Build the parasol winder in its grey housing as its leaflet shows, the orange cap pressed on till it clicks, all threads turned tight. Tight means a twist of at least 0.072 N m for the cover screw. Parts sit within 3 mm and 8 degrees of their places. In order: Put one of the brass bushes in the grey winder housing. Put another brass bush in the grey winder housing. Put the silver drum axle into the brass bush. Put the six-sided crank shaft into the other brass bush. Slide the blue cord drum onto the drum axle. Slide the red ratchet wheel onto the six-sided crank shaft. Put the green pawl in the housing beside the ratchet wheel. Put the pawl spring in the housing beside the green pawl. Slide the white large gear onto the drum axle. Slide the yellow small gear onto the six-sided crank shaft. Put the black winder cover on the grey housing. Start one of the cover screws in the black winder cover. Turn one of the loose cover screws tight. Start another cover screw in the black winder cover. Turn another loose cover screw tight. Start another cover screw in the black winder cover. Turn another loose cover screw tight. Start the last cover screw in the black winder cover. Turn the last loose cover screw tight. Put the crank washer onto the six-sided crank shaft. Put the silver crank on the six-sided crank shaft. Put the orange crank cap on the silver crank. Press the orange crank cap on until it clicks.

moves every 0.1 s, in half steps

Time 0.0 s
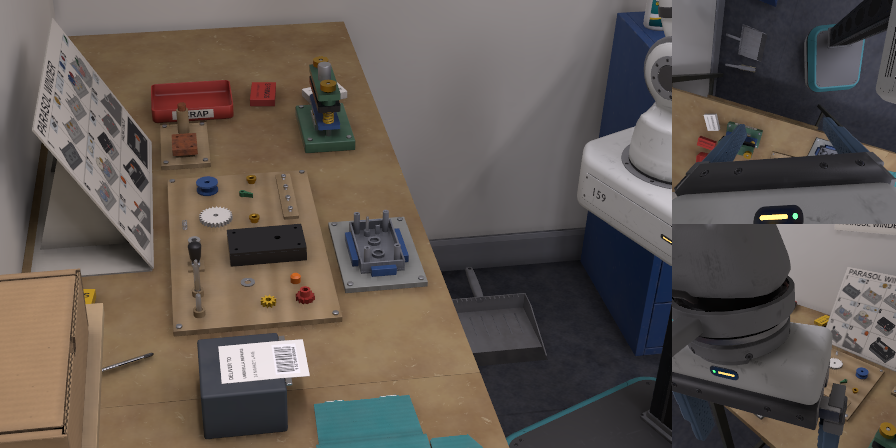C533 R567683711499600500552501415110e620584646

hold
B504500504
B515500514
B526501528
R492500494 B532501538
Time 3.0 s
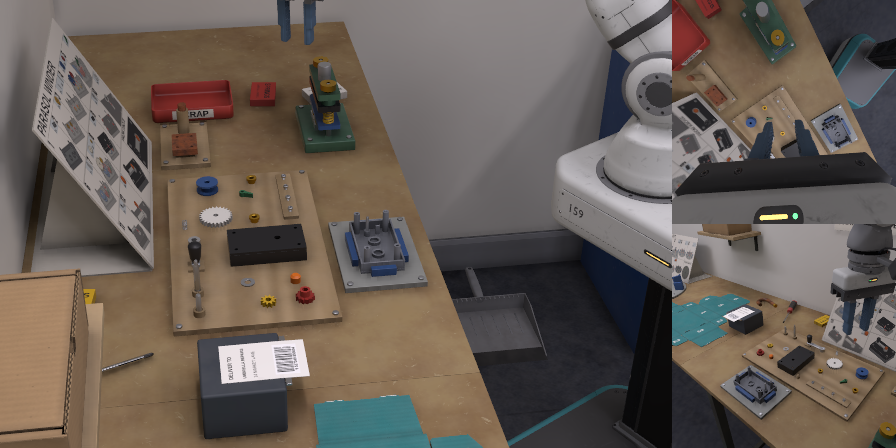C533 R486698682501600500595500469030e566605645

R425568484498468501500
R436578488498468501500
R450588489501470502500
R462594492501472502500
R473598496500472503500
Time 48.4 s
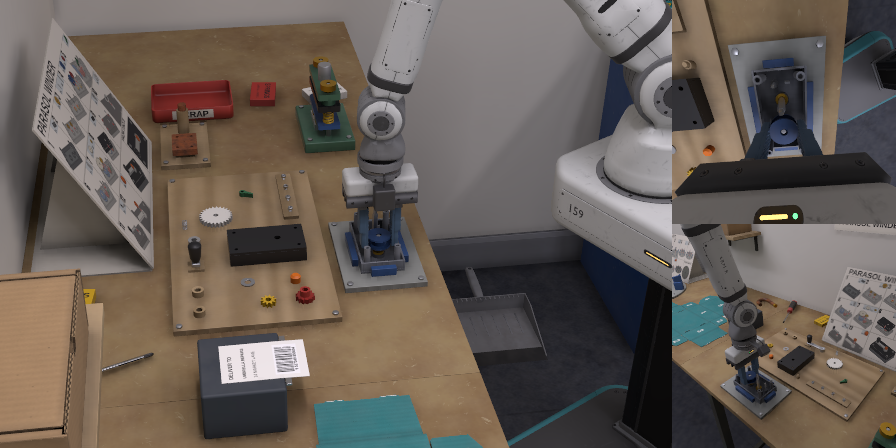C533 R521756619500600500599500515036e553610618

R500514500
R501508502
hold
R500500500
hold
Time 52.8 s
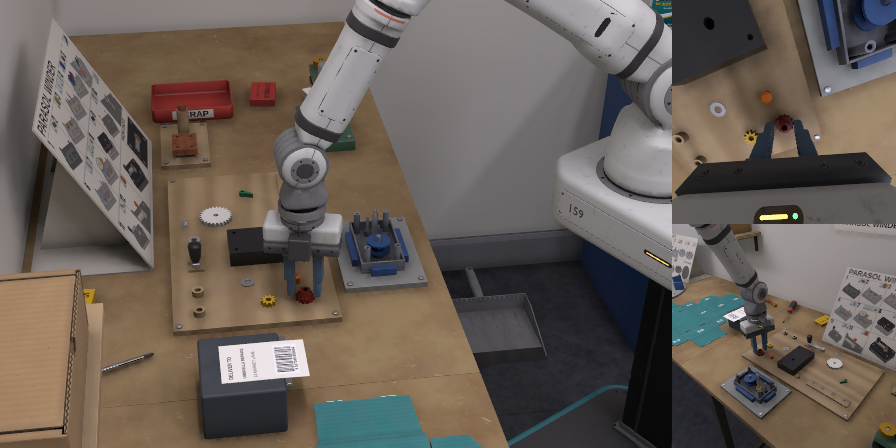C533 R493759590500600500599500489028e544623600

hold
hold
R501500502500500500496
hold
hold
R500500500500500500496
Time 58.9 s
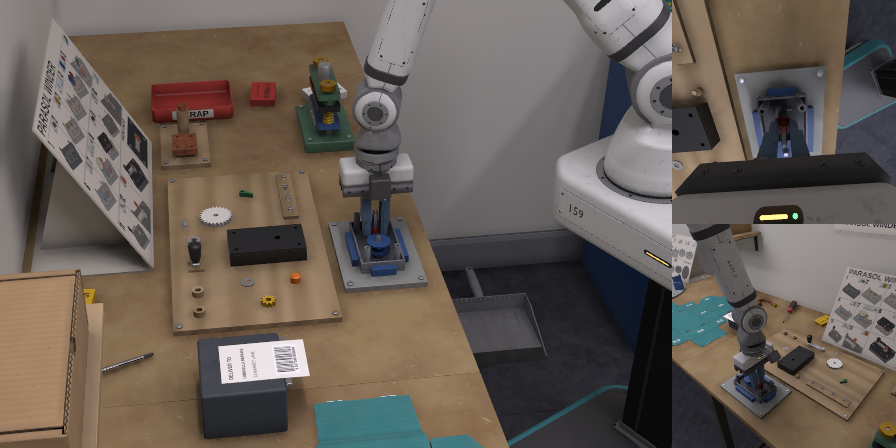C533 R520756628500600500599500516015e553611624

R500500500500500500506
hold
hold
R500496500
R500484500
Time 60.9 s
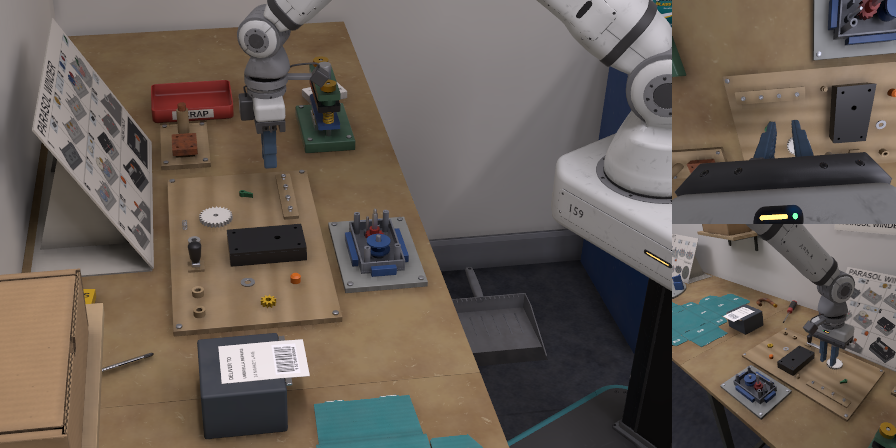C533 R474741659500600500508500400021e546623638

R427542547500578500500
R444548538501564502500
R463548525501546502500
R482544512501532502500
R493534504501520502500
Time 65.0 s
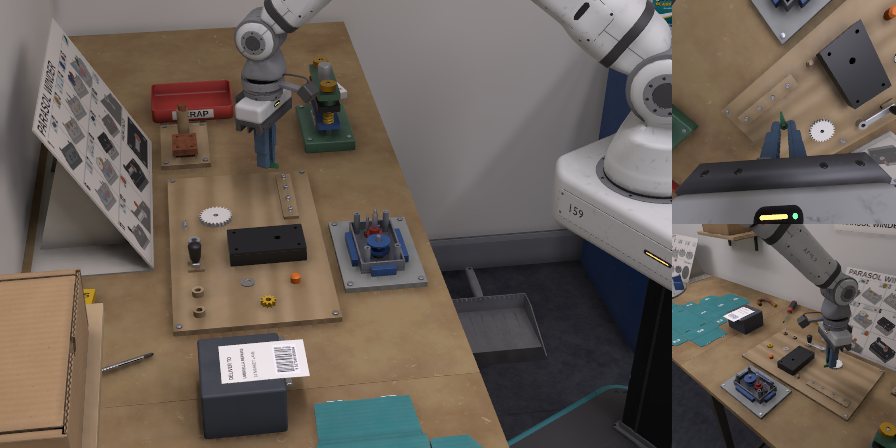C533 R477741657500600500458500409010e546623638

R586476450
R586484447
R586490447
R587492449500498500500
R587500449
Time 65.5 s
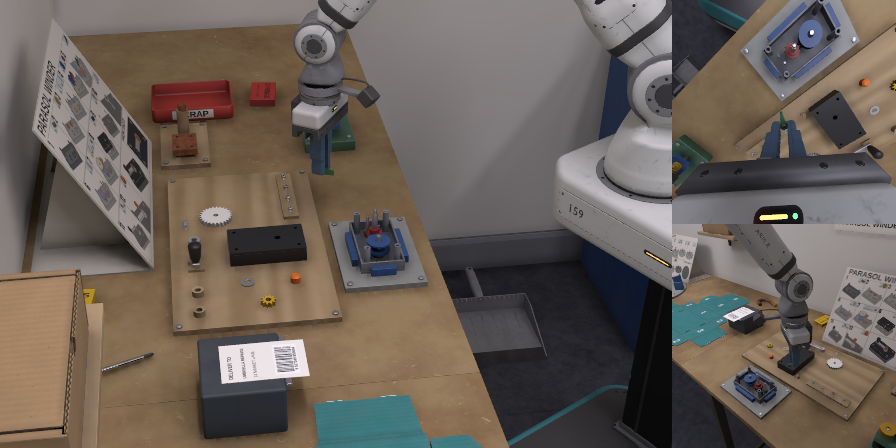C533 R501737644499600500459500409010e559607631

R583510450
R568526457
R550540469
R527546486
R509542495
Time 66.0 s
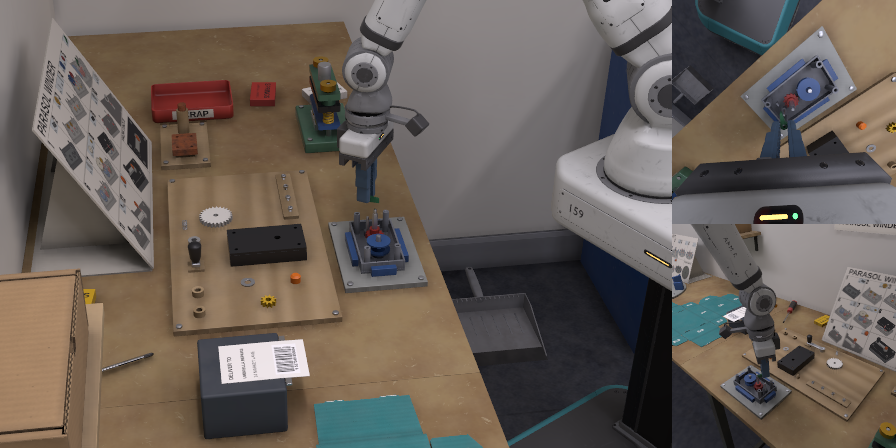C533 R517745634499600500459500409010e561604627

R500530500
R500520500
R500512500
R500508500
hold
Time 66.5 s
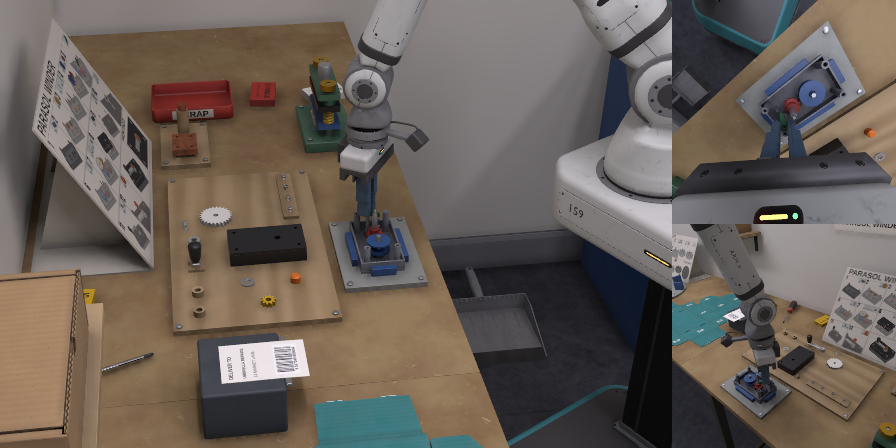C533 R517750634500600500459500409010e557608627

hold
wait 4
R500502500500502500500
R500506500
R500510500
R501516502
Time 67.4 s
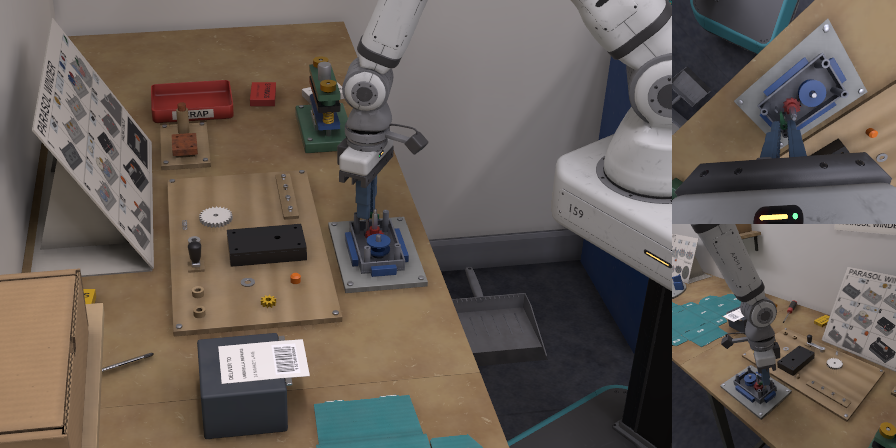C533 R517751634500600500458500409010e556609627

R501522502
R500522500
R500516500
R500510500
R500506500
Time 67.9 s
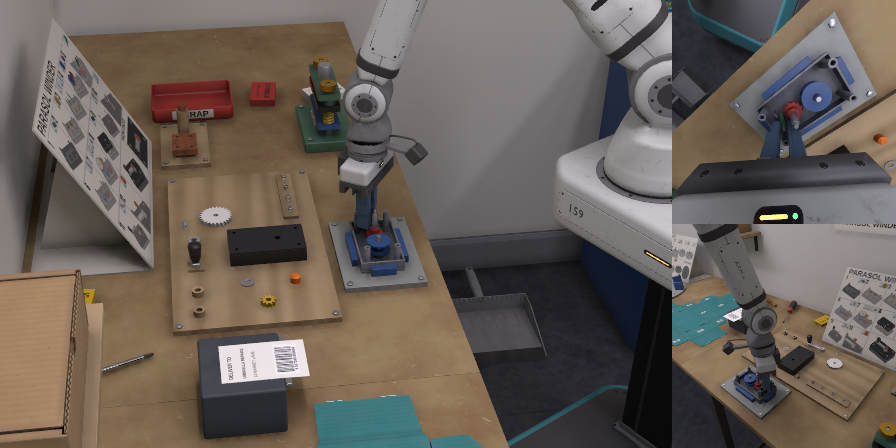C533 R517756634500600500458500409010e553612628

hold
R500500500
hold
hold
R500500500500500500505
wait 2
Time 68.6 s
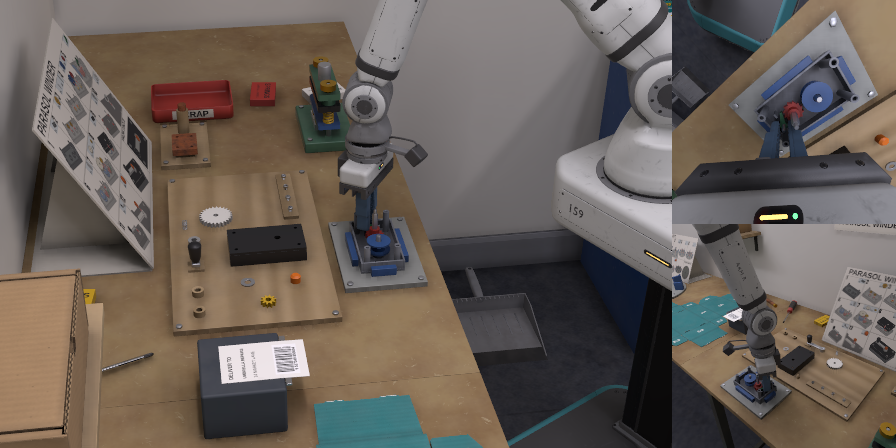C533 R517756634500600500458500409015e552612628

hold
R500490500
R500474500
R500458500
R500450500
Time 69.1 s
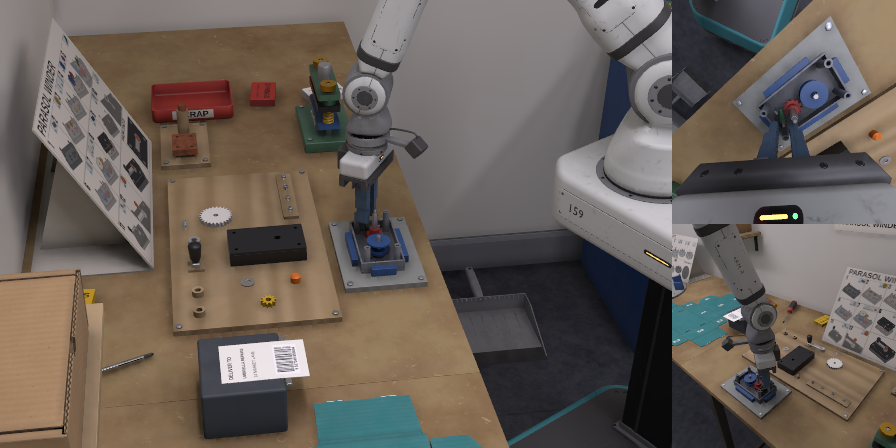C533 R516751634500600500458500409015e556609628

R493444501500492500506
R480440501500474500500
R453448502499450498500
R420464506499424498500
R403480507500408500500
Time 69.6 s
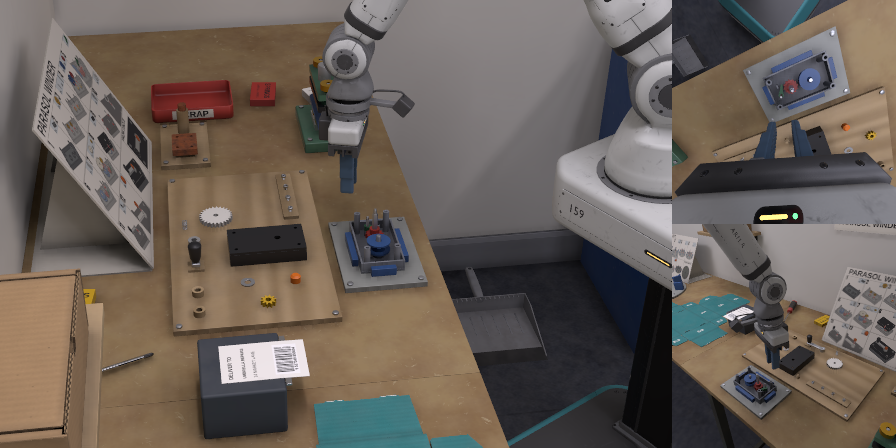C533 R507738635500600500493500400021e561604626

R400490507500402500500
R404496506500398500500
R409500505500396500500
R411504505498398501500
R413506504498398501500
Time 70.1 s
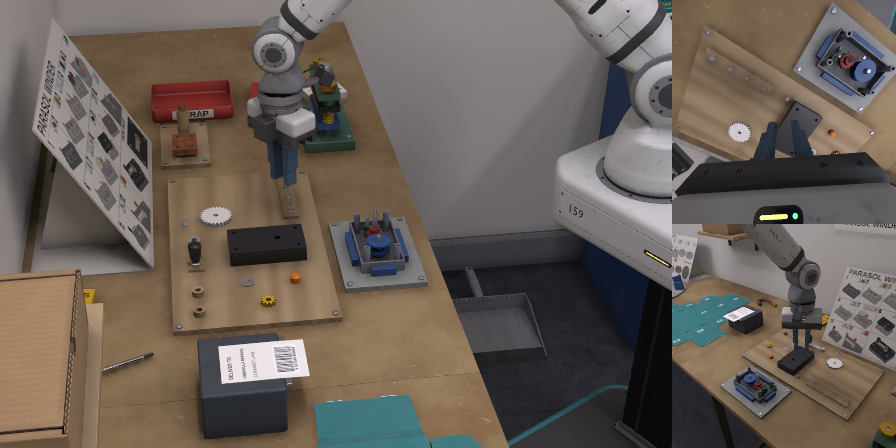C533 R481737636500600500576500435021e549616627

R413508504498398501500
R413508504498398501500
R411512505500398500500
R408518508501398502500
R410528507498402501500
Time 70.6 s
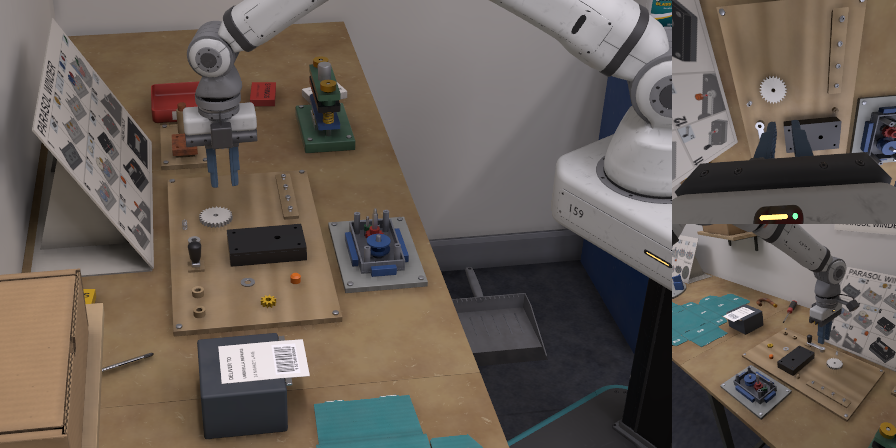C533 R457740637501600500597499525021e536635627

R417538506498410501500
R434546505498426501500
R458548503500446503500
R478540502500464503500
R493528501500478503500
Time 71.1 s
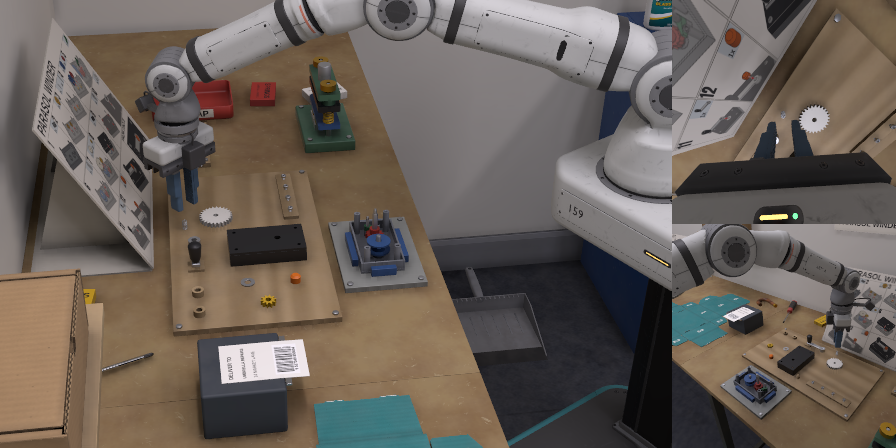C533 R442751638500600500565500576021e527658628

R497518500500488500500
R500512500500496500500
hold
hold
hold
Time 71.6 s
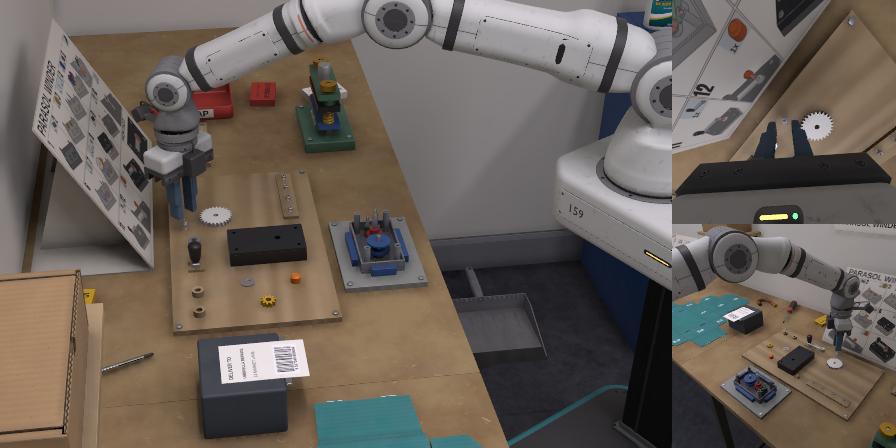C533 R442754638500600500561500579021e527660628

hold
hold
R500500500
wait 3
R500510500
R500522503
R500526503
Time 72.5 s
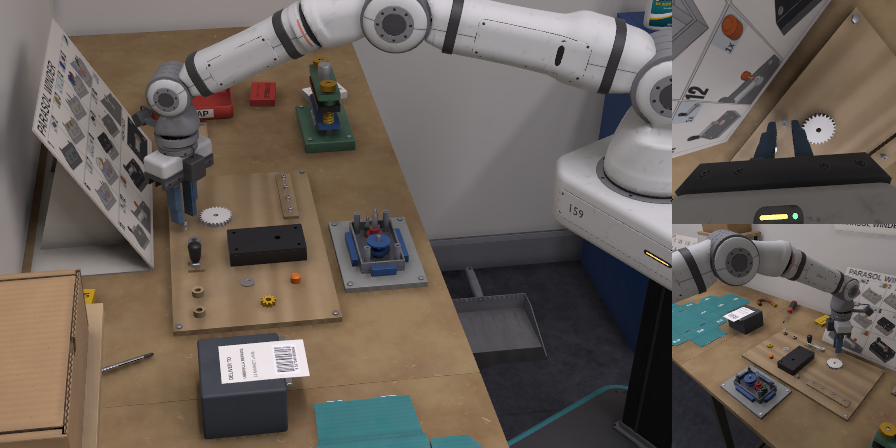C533 R442757639500600500561500579021e527662628

R500524500
R502518499
R500512500
R500508500
hold
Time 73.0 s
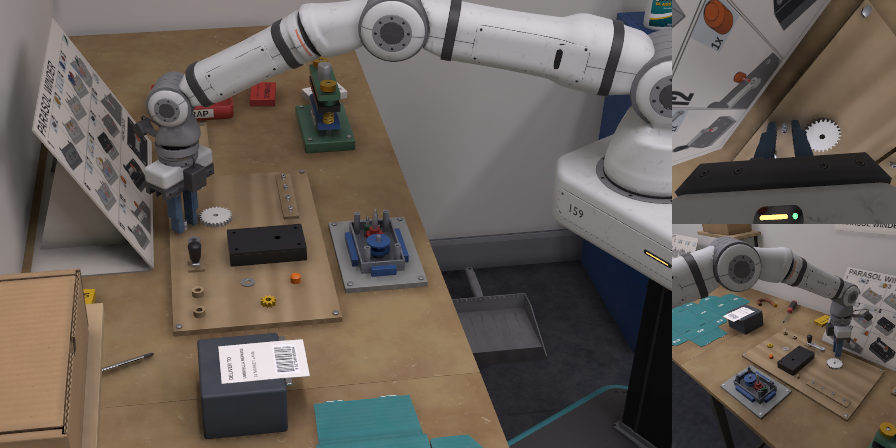C533 R442761638500600500561500579021e526665628

R500502500
R500500500500500500497
hold
hold
R501498502500500500497
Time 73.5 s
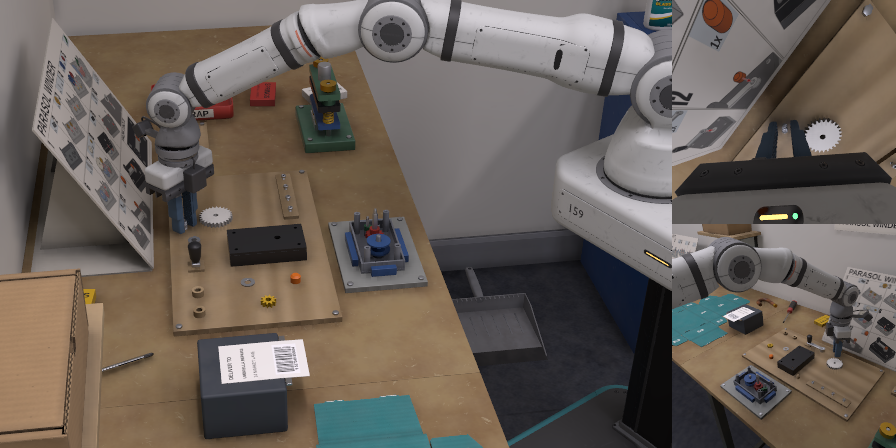C533 R442761638500600500561500579015e526665628

hold
R500500500500500500497
hold
R500500500500500500497
hold
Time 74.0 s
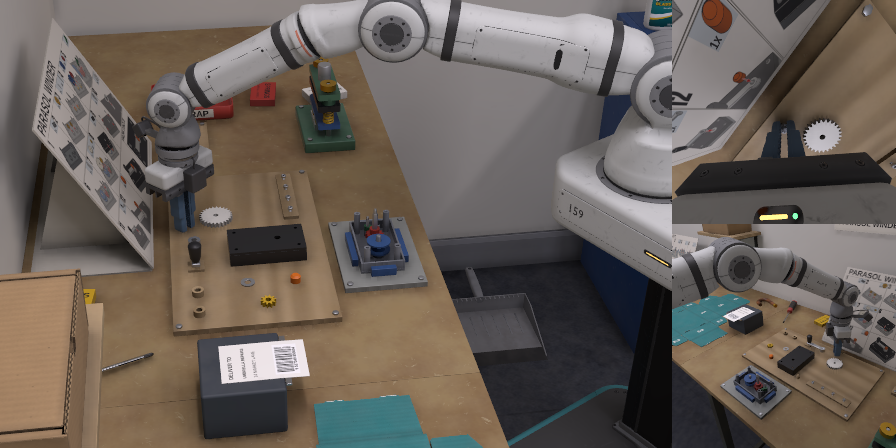C533 R442761638500600500561500579008e526665628

R500498500500500500497
hold
hold
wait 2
R501484502
R506464501
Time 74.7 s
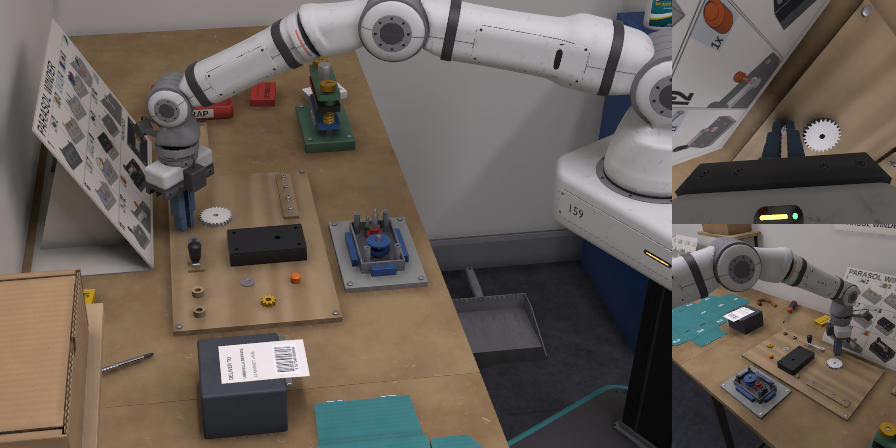C533 R442760639500600500561500579007e526664628

R517440499
R536426496
R559428496
R581440495
R594456495
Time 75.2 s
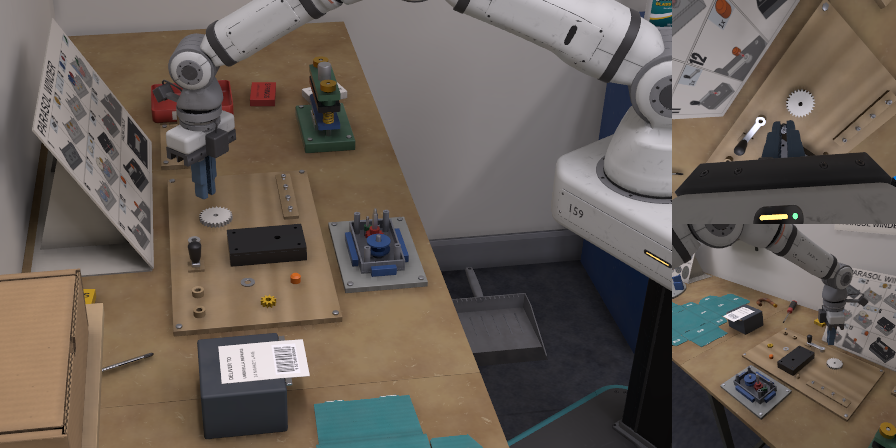C533 R454743638500600500561500579007e534639628

R599468494
R600478493
R603482493
R605486492
R605490492
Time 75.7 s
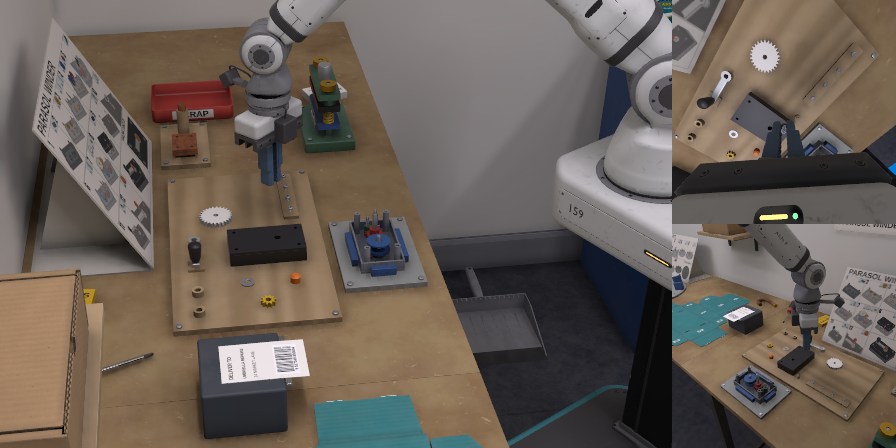C533 R481737636500600500561500579007e549616627

R603494493
R603496493
R603502493
R600512493
R584528496
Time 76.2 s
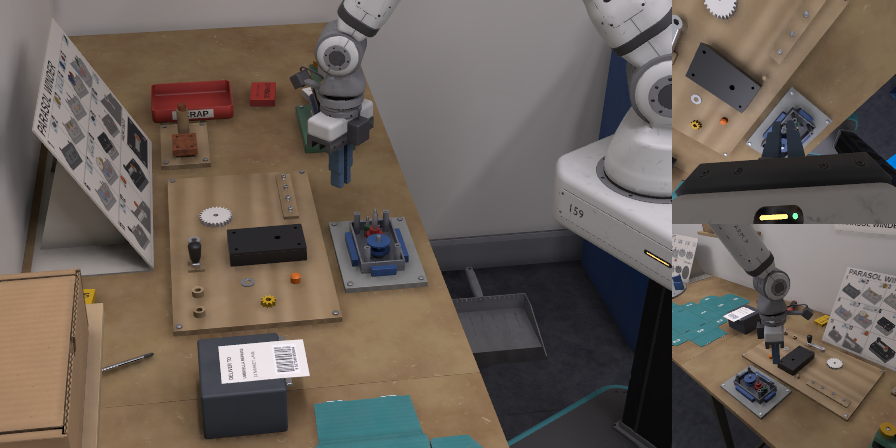C533 R509737634500600500561500579007e562603626

R561542496
R534548498
R512544498
R500532500
R498520501
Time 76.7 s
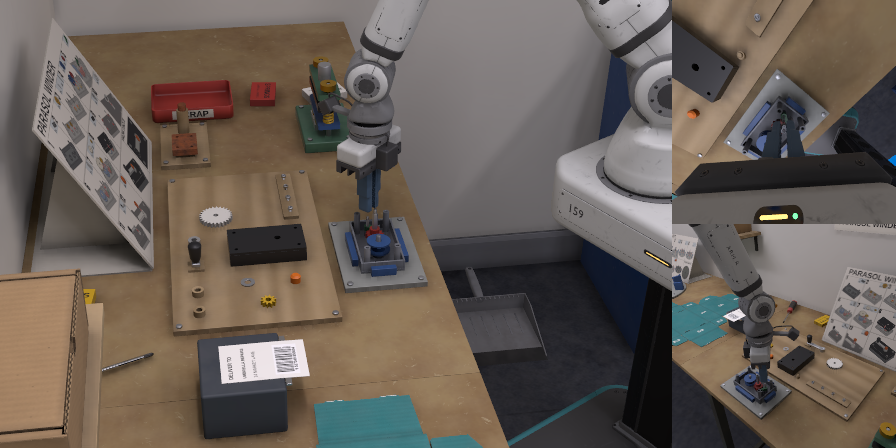C533 R517748634500600500561500579007e558607627

R500512500
R500508500
hold
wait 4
R500500500
R501502502
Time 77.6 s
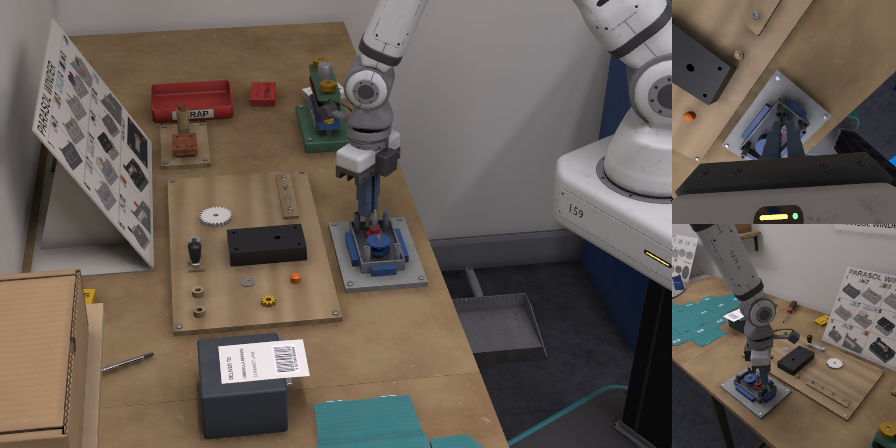C533 R517750634500600500561500579007e557608627

R501506502
R500510500
R500514500
R500516500
R500516500
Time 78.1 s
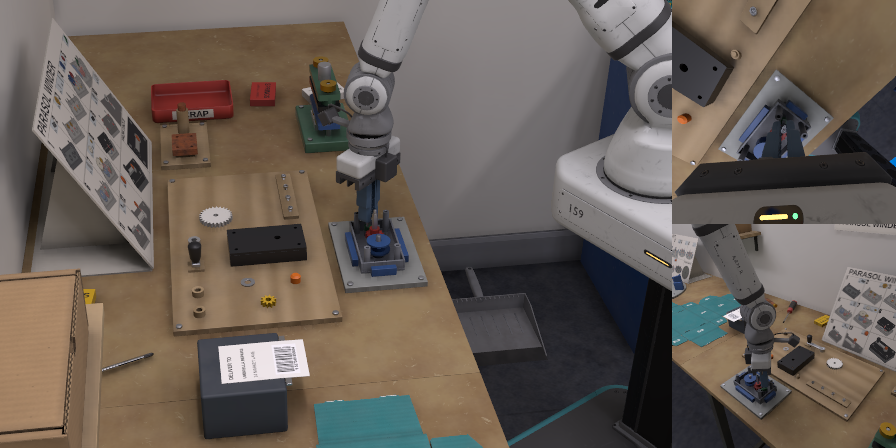C533 R517753634500600500561500579007e555610628

R500514500
R500510500
R500506500
hold
hold
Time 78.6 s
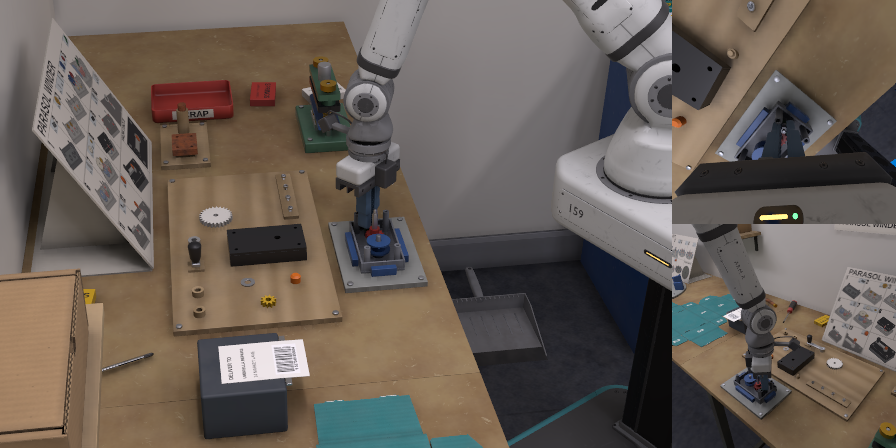C533 R517756634500600500561500579007e553612628

hold
R500500500500500500506
hold
hold
hold
R500490500
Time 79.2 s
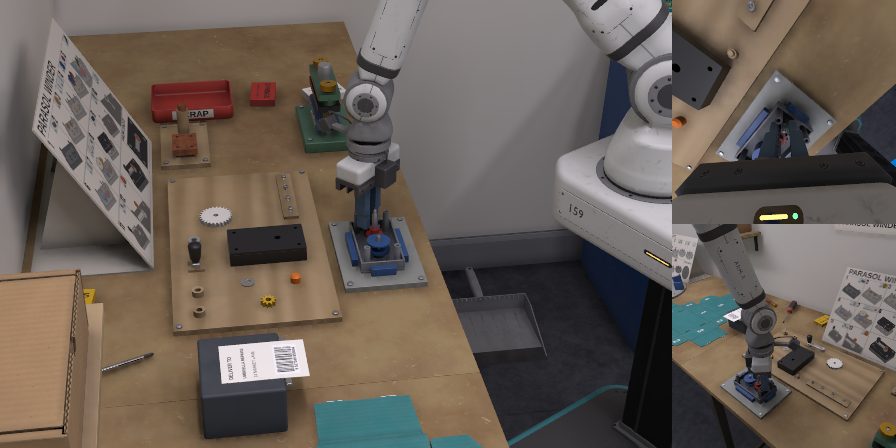C533 R517756634500600500561500579013e553612628

R500476500
R503462500
R501454502
R494448502500502500540
R481444502500506500540
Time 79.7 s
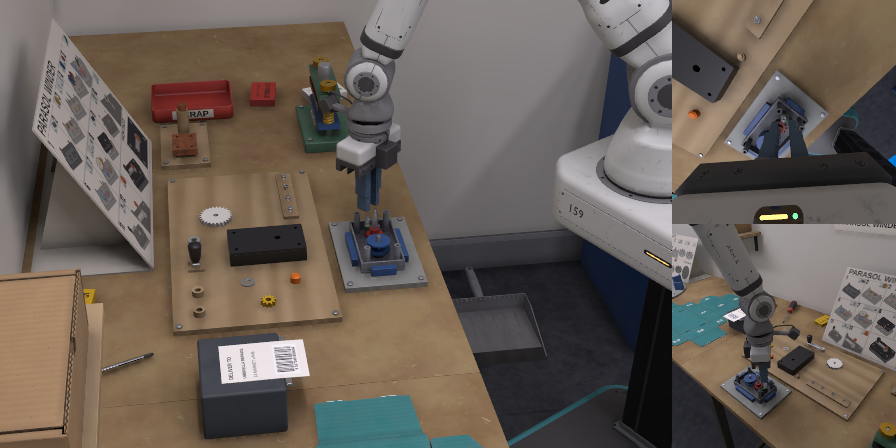C533 R517746634500600500561500579013e560605627

R457450507500514500540
R426466514500520500540
R407482519500526500538
R400492520500530500500
R400500520500534500500
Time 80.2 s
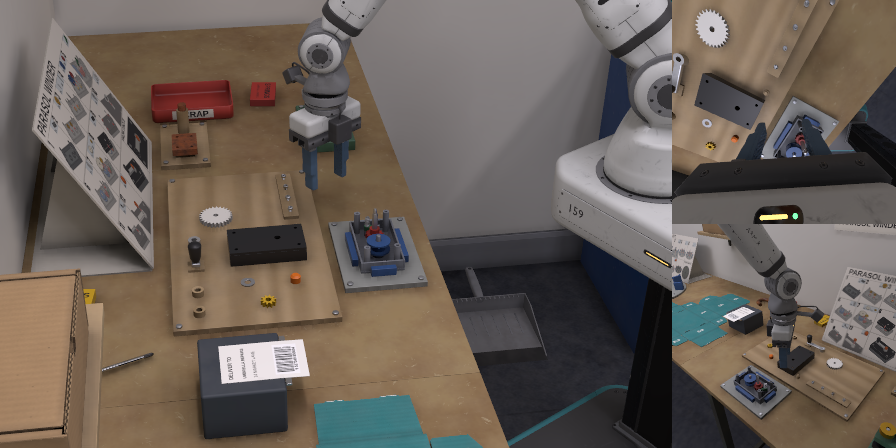C533 R498737638500600500576500565055e557608628

R398506521500534500500
R398510521501534502500
R400512520501536502500
R402518519501534502500
R403528517500532500500
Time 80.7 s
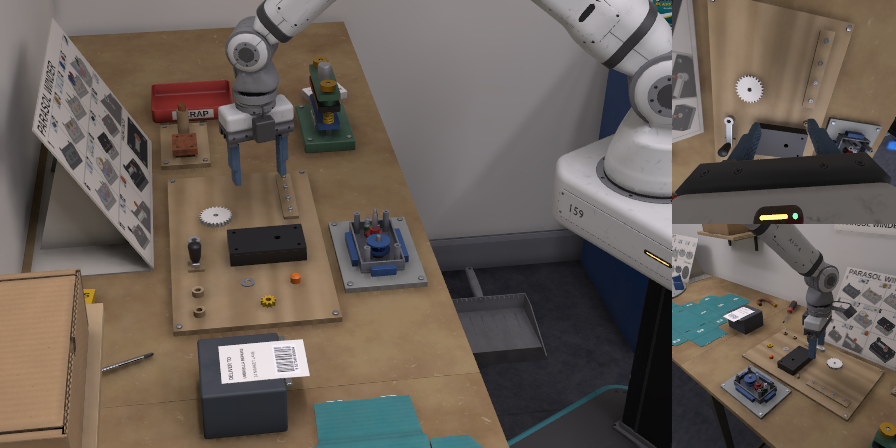C533 R470740643500600500593500537066e543625630

R415538516500530500500
R432546515500524503500
R454548510500518503500
R474544506501512502500
R488534502501508502500
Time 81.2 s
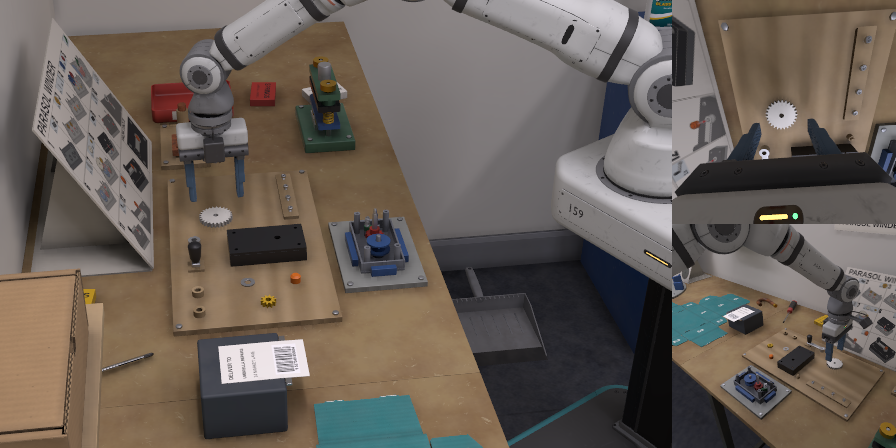C533 R454752646501600500598499518066e532645633

R496524501
R498516501500502500500
R500510500
hold
hold
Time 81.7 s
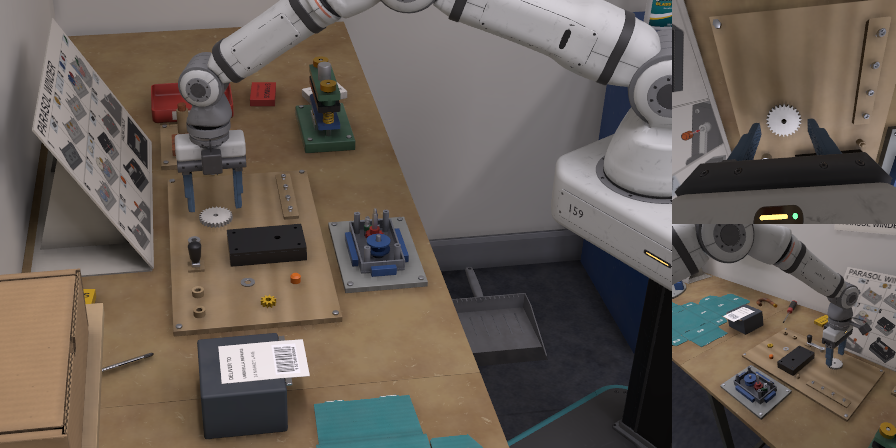C533 R454756646500600500599500515066e531648633

R500500500
hold
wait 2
R500512500
R500524500
R500526500
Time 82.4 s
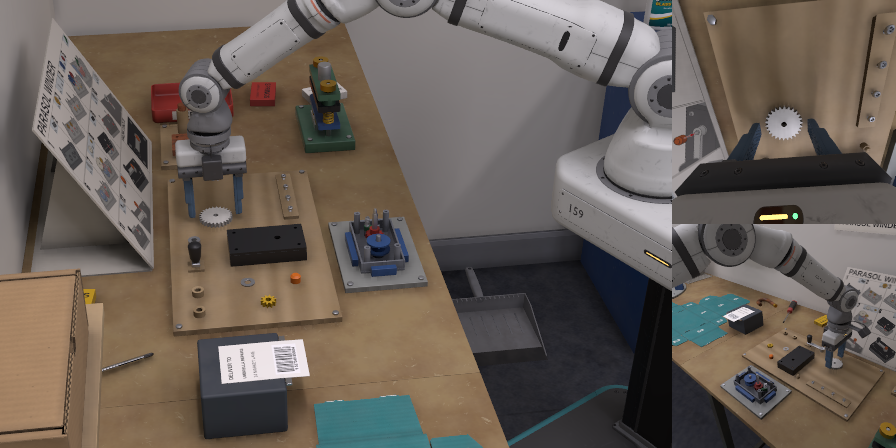C533 R454759646501600500599499515066e530650633

R500518500
R500512500
R500508500
hold
hold
R500500500500502500496
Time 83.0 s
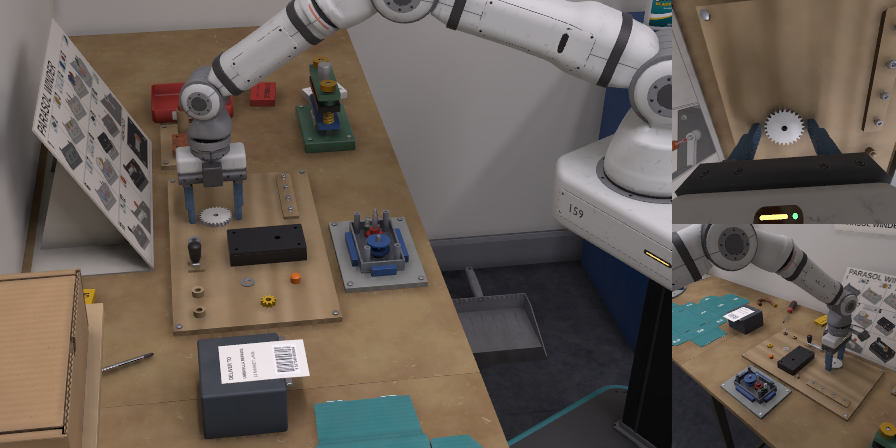C533 R454762646500600500599500515066e530652633

hold
hold
R501500502500500500496
hold
R501500502500500500496
